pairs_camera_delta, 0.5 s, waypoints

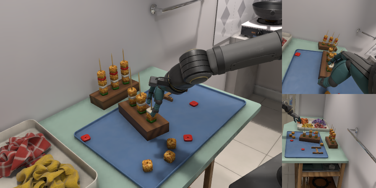R 30 36 737, -33 83 46, -16 -53 84, 32, tips 13 8 104, 13 70 105, 6 36 62. Base. Camera 578, -5 -86 -51

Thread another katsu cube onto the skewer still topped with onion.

position x=+4 y=+140 z=-7 rotation rx=-1.4 ry=+3.0 rz=-0.9 grip=+1 thumb thumb_x=+0 thumb_y=+1 thumb_z=+0 index index_x=+0 index_y=-1 index_z=+0 middle middle_x=+0 middle_y=+0 middle_z=+0 | base forward=+0 left=+0 turn_left=+0.0
